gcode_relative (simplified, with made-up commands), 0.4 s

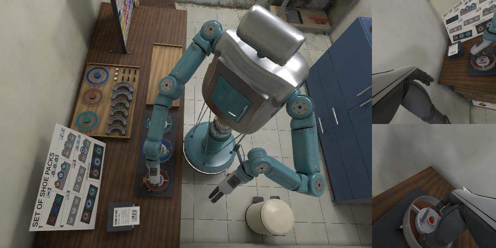R 593 12 31, -3 3 -100, 71 70 0, 38, tips 16 12 125, 15 84 125, 6 45 62. L 445 251 270, 0 0 -100, -100 0 0, 96, tips 15 12 123, 21 -106 124, 4 -106 125. Base. Camera 711 196 1176, -35 -25 -90, -72 68 9

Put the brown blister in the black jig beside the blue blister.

T1 G91 G1 X0.0 Y0.0 Z0.0 A0.0 B0.0 C0.0 S38.9
T1 M100 (thumb) -0.7 -9.3 0.4
T1 M100 (index) -0.1 9.4 0.5
